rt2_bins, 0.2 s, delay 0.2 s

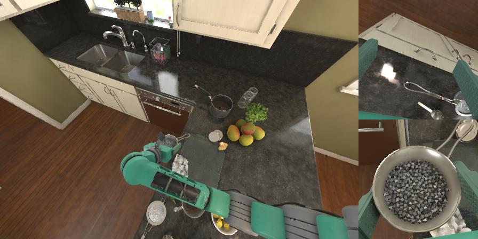R 456 -137 1137, 24 -67 -70, -80 -55 25, 88. L 275 424 1103, 2 0 -100, 63 -78 1, 104. Base. Head -37 58. Camera 255 -41 1721, 42 -32 -85, -60 -80 0

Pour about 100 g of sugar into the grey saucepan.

0 130 87 124 126 128 130 108 128 128 128 128 128 128 0 128 128 128 128 128
